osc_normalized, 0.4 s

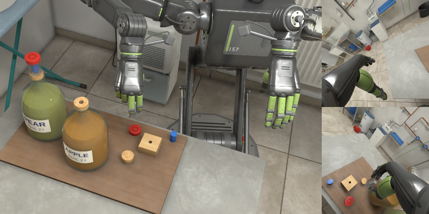R 403 -377 219, 0 0 -100, 100 3 0, 26, tips 15 24 124, 25 64 125, 6 66 125, -10 42 57, -21 41 52. L 484 -38 327, 0 0 -100, -100 0 0, 96, tips 15 12 123, 21 -106 124, 4 -106 125, -13 -107 122, -28 -104 102. Camera 1135 -353 1033, -66 5 -75, -1 100 7

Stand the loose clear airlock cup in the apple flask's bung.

[-0.029, -0.352, 0.446, 0.000, 0.003, -0.359, 0.77, 0.000, 0.000, 0.000, 0.000, 0.000, 0.000, 0.000, 0.000, 0.000, 0.000, 0.000, 0.000, 0.000, 0.000, 0.000, 0.000, 0.000, 0.000, 0.000, 0.000, 0.000, -1.00, 0.000, 0.000, 0.000, 0.000, 0.000, 0.000, 0.000, 0.000, 0.000, 0.000, 0.000, 0.000, 0.000, 0.000, 0.000]
